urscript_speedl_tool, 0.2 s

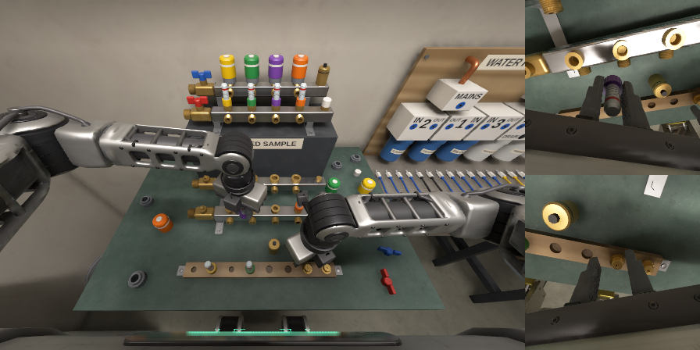R 106 463 127, 0 100 0, 90 0 43, 33. L -49 419 223, -1 100 0, 91 0 -42, 23. Base. Head 0 50. Camera 1331, 0 77 64, 100 0 0

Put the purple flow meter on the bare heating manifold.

speedl(in_tool([-0.094, 0.009, 0.034, 0.00, 0.00, 0.00]), a=5) # right
rq_move(178) # right
speedl(in_tool([0.141, 0.114, -0.015, 0.00, 0.00, 0.00]), a=5) # left
rq_move(254) # left
set_base([0.000, 0.000, 0.00])
set_head([0.00, 0.00])
